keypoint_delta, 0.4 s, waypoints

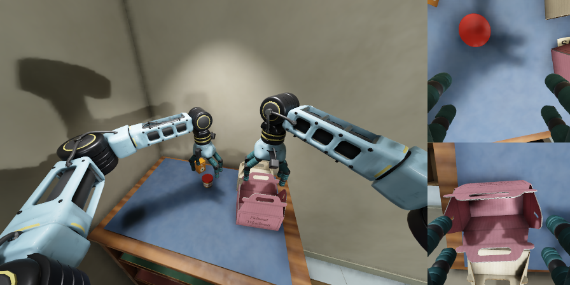R 159 331 333, 1 100 0, -98 1 21, 90, tips 19 -53 131, 19 54 131, -19 54 131, -19 -54 131. L -29 402 444, 8 100 1, 90 -7 -43, 90, tips 19 53 131, 19 -54 131, -19 -54 131, -19 54 131. Base. Camera 585, 0 53 85, 100 0 0

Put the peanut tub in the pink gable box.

R508493508468496570549502446t500518500i500483500m500483500r500517500 L451583554536472519575503509t500490500i500509500m500509500r500491500 B500500500
